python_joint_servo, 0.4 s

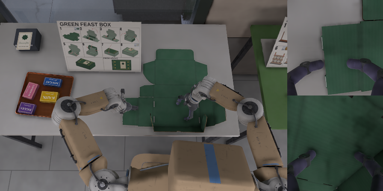R joints 84 -2 -111 55 -60 19 -55, 418 -35 19, -13 24 -96, -89 -45 1, 76, tips 0 -47 146, 0 46 147. L joints 94 40 -123 104 -47 -12 -119, 411 262 20, 20 -13 -97, 1 -99 14, 40, tips 0 29 130, 0 -28 130. Torso joints 493. Base. Camera 29 161 1297, 34 1 -94, 5 -100 1
right.servo_j([1.473, -0.042, -1.932, 0.959, -1.055, 0.338, -0.958])
right.gripper.move(0.076)
right.move_thumb(0.000, -0.047, 0.146)
right.move_index(0.000, 0.046, 0.147)
left.servo_j([1.641, 0.698, -2.149, 1.820, -0.812, -0.211, -2.069])
left.gripper.move(0.040)
left.move_thumb(0.000, 0.029, 0.130)
left.move_index(0.000, -0.028, 0.130)
torso.move(0.493)
base.move(0.000, 0.000, 0.000)

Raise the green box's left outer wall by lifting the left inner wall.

right.servo_j([1.457, -0.035, -1.932, 0.969, -1.038, 0.314, -0.956])
right.gripper.move(0.075)
right.move_thumb(0.000, -0.049, 0.146)
right.move_index(0.000, 0.042, 0.148)
left.servo_j([1.614, 0.654, -2.183, 1.794, -0.778, -0.244, -2.057])
torso.move(0.491)
